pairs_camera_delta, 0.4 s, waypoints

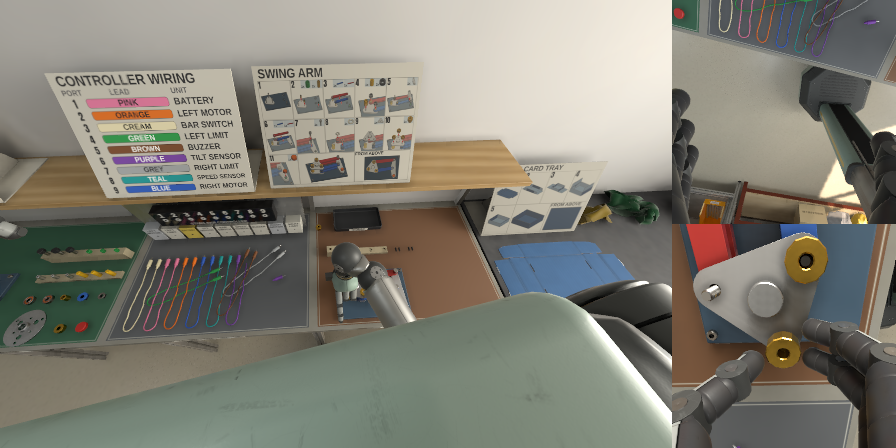R 26 215 757, 0 56 83, 12 82 -56, 28, tips 0 -24 145, 23 22 147, 0 22 147, -23 102 129. L -486 21 270, 0 56 83, 97 -19 13, 126, tips 0 76 145, 23 -74 147, 0 -74 147, -23 -74 147. Base. Head -13 56. Camera 1639, 0 -56 -83

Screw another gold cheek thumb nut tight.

R: position x=+0 y=+3 z=+0 rotation rx=-0.1 ry=-9.0 rz=-13.4 thumb thumb_x=+0 thumb_y=+0 thumb_z=+0 index index_x=+0 index_y=+1 index_z=-1 middle middle_x=+0 middle_y=+0 middle_z=+0 ring ring_x=+0 ring_y=+0 ring_z=+1 | L: position x=+0 y=+0 z=+0 | base forward=+0 left=+0 turn_left=+0.0 | head pan=+0.1 tilt=+0.0
